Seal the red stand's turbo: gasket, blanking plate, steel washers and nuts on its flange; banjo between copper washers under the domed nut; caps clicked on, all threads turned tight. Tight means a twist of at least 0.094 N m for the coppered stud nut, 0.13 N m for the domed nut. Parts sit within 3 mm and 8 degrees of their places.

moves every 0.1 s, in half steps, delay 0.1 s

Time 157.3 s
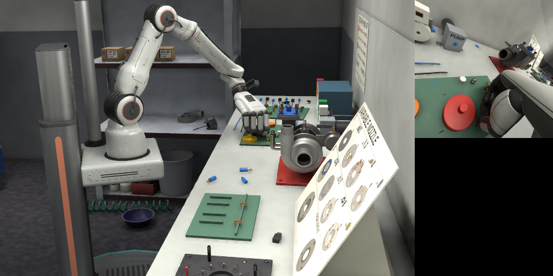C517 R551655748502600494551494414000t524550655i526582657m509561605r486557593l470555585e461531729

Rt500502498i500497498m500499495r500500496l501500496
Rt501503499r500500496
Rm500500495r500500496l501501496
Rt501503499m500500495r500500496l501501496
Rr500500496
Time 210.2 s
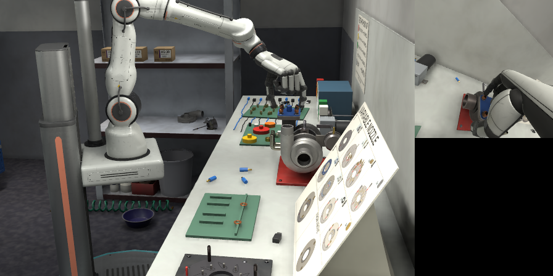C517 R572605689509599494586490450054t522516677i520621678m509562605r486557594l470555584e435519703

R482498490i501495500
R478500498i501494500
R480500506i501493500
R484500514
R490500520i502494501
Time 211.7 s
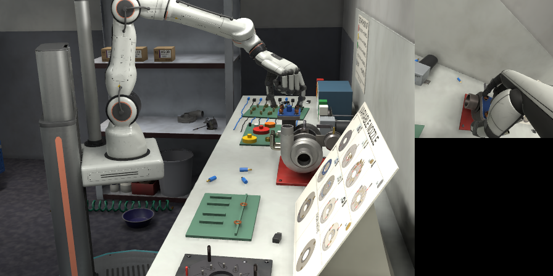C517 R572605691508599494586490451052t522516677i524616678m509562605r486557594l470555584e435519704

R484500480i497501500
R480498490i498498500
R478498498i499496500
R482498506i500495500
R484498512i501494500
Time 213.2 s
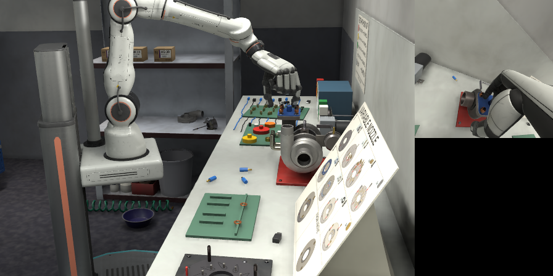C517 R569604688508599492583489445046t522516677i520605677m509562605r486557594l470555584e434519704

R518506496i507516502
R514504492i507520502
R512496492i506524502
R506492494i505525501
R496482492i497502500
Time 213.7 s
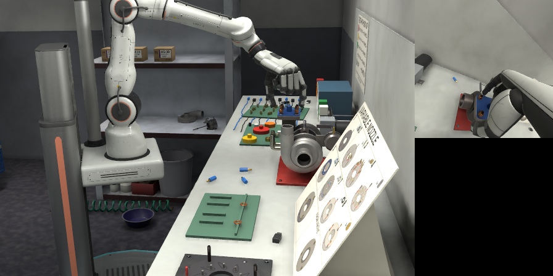C517 R572604686508599494585489449055t522516677i527623679m509562605r486557594l470555584e434519703

R494476496i495493500
R496484500i495491500
R498492500
hold
hold
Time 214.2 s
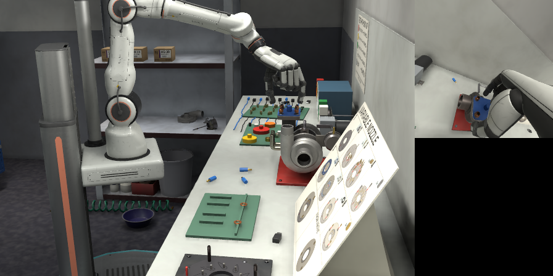C517 R571600685508599494586490450053t522516677i522618679m509562605r486557594l470555584e433519703

hold
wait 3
R494486488500494500500
R486476476500486500500
R474480458502478500500
R468494442502472500500
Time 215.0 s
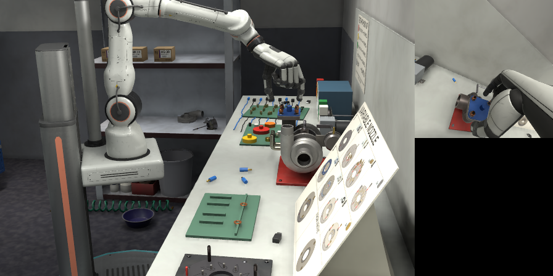C517 R568597680508600495590490459053t522516677i522617679m509562605r486557594l470555584e429519703

R467498436500472500500
R470500442500476500500
R474514452500478500500
R478528462500480500500
R488536478500488500500
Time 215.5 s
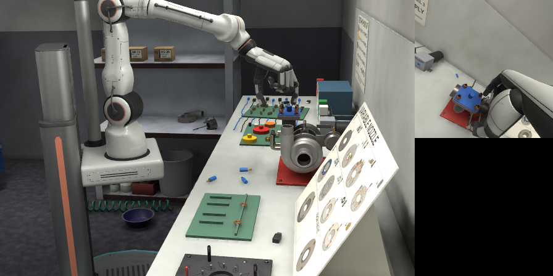C517 R561600666509600498598490480053t522516677i522617679m509562605r486557594l470555584e426519703

R496534494
R504520510
R510506520
R510498524
R512498526500498500500i502503500
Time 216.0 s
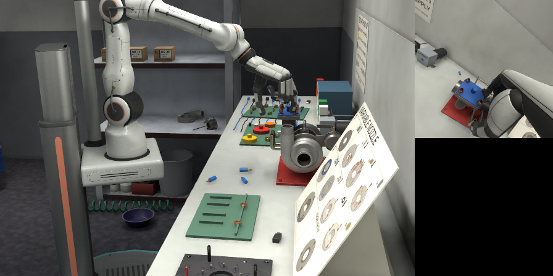C517 R561605667509600498598490481051t522516677i519613678m509562605r486557594l470555584e427519703

R516500520
R520500510i501507500
R522498502i501511500
R522498496i500514500
R518498486i499514500
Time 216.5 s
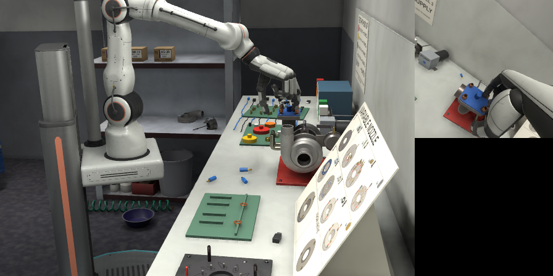C517 R566605671509600498598491483052t522516677i523616678m509562606r486557594l470555584e431519702

R508498478i498509499
R498498478i498503500
R494498482i499496500
R488498488i500493501
R482498492i500494500
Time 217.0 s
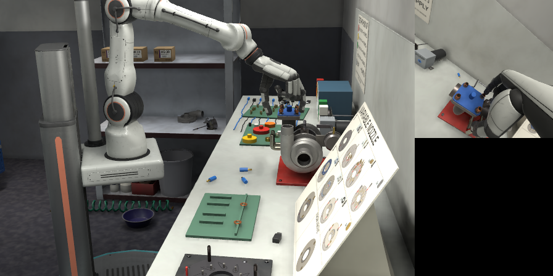C517 R566605666509600498598490482055t522516677i521622678m509562606r486557594l470555584e432519701

R478498500i501494500
R480500508i501493500
R484500516i501492500
R488500522i502491500
R496502524i503494500
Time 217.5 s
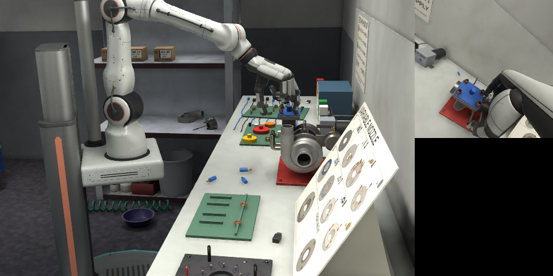C517 R562604666510599498598490481052t522516677i519616678m509562605r486557594l470555584e428519702

R506502526
R514502524i504501501
R518502514i502504501
R520502502i501507501
R520502494i500508500
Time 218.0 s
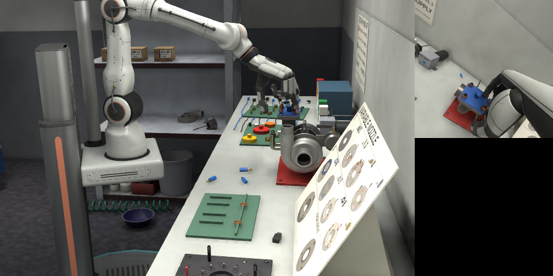C517 R564605671510600498598490482049t522516677i524610678m509562605r486557594l470555584e428519703

R514500486i499508500
R508498478i498508500
R500498476i498506500
R494498478i497501500
R486498484
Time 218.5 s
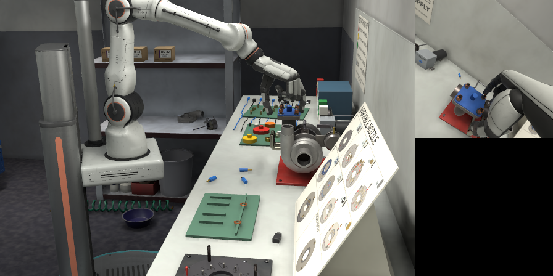C517 R567605667509600498598491483055t522516677i523623678m509562606r486557594l470555584e432519701

R482498490i498496500
R480498500i499495499
R480500508i500494499
R482500514i502493500
R490500520
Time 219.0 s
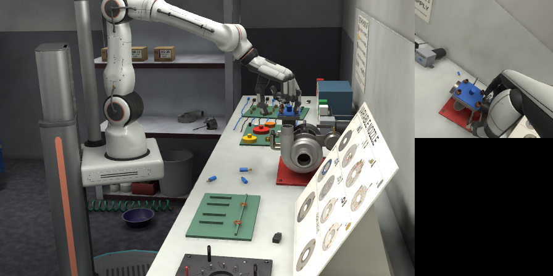C517 R563605666510599498598490482054t522516677i519620677m509562606r486557594l470555584e429519702

R498500524i503496501
R506502526i504497500
R514502526i504499500
R520504518i504504501
R522502504i501507501
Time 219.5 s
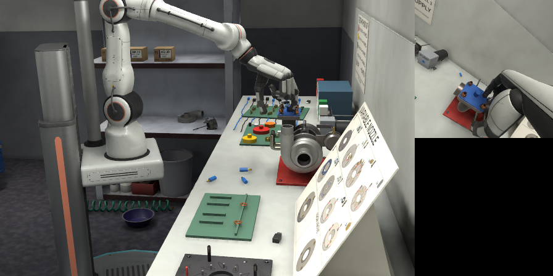C517 R563605670510599498598490481049t522516677i522609677m509562605r486557594l470555584e427519703

R520502494i501510501
R516502486i499509500
R510498478i498509500
R500498476
R494498478i497501500
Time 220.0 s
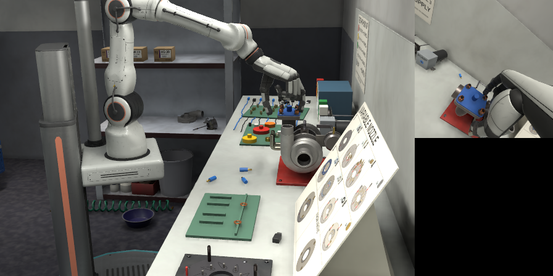C517 R567605668509600498598491483055t522516677i523622678m509562605r486557594l470555584e432519701

R486498486i498498500
R482498492i499497500
R480498500i500495500
R480500506i500493500
R484502514i501493500
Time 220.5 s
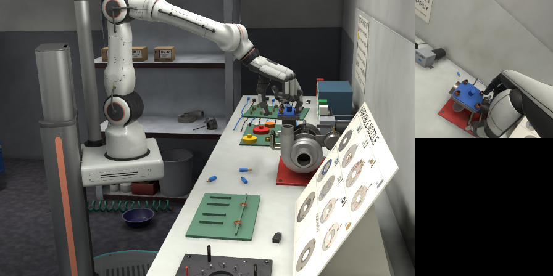C517 R563605665510599498598490482056t522516677i520623678m509562606r486557594l470555584e430519702

R490500520i502492500
R498502524i503493500
R506502526
R514502526i504499501
R520504518i503504501
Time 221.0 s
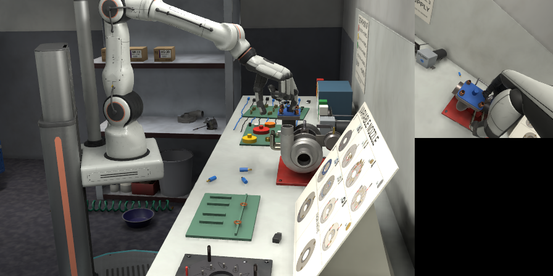C517 R562605669510599498598490481050t522516677i521611677m509562605r486557594l470555584e427519703

R520500502i502506501
R518502492i501508500
R516500484i499508500
R510498480i498509500
R502498476i498507500
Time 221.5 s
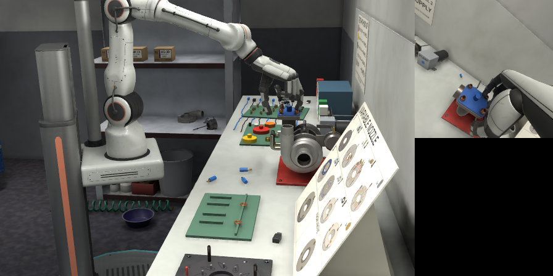C517 R567605669509600498598491483054t522516677i524619678m509562605r486557594l470555584e432519701

R494498478i497502500
R486498484i497498500
R482498492i498497500
R480498498i499495499
R480500506i500494499
